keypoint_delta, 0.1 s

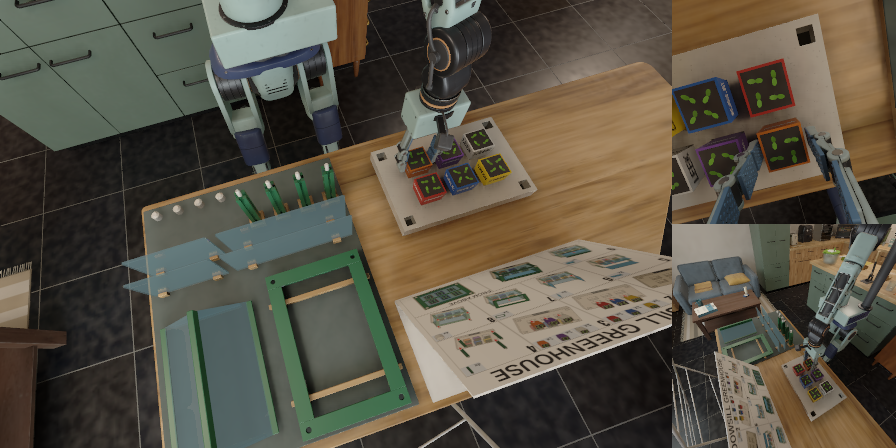R 152 605 396, -1 100 0, -95 -1 -31, 59. Base. Camera 673, -4 93 37, 100 4 0

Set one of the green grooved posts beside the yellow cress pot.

R499484500 B500500500
